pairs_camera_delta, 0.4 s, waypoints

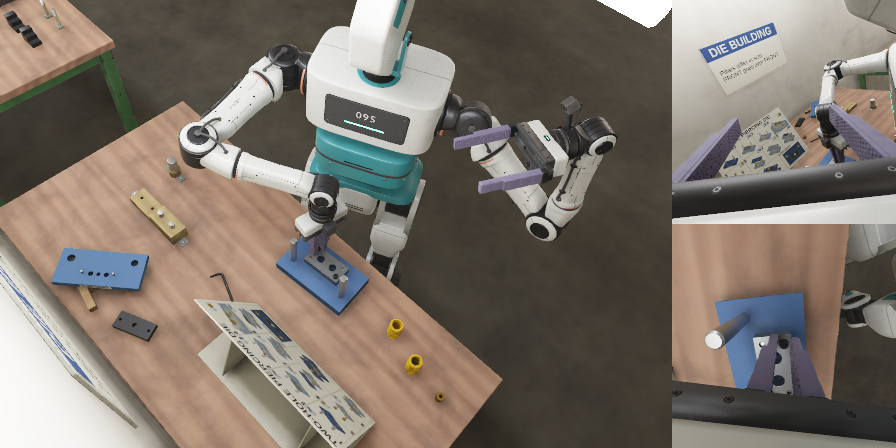R -48 63 1410, -8 54 84, 80 -46 38, 19. L 270 -120 1041, -98 22 -4, -19 -70 69, 128. Base. Camera 1283, 7 -54 -84

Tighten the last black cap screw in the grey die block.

R: rotation rx=+1.8 ry=-10.6 rz=-16.6 | L: position x=+0 y=+0 z=+0 | base forward=+0 left=+0 turn_left=+0.0
